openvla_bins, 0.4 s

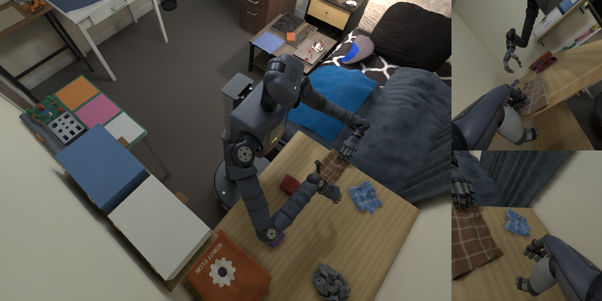R 518 222 1224, 9 45 89, 98 12 -16, 46, tips 15 16 124, 21 77 125, 4 77 125, -13 78 121, -28 79 109. L 690 30 1447, -31 78 54, 50 -35 79, 50, tips 15 -15 124, 21 -79 125, 4 -79 126, -12 -80 122, -28 -82 109. Base. Camera 1310, -3 -44 -90

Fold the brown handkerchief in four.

128 128 128 128 128 128 122 128 128 128 128 128 128 128 128 128 128 128 128 128 128 128 132 123 131 128 128 128 132 128 128 128 128 128 128 128 128 128 128 128 128 128 128 128 128 128 128
